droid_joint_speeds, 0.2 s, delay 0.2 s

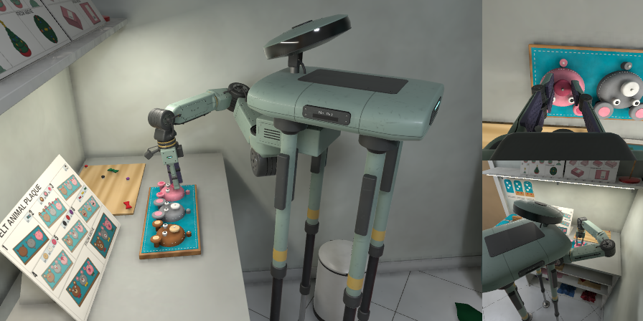R joints 46 108 -79 126 -64 94 40, 546 112 73, -10 -9 -99, -67 75 0, 30. Torso joints 601. Base. Camera -307 1060 752, 47 -77 -43, -85 -52 1

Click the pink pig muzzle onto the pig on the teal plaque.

[-0.01, -0.04, -0.10, 0.02, -0.08, -0.05, 0.01, 0.82, 0.000, 0.000, 0.000, 0.00]
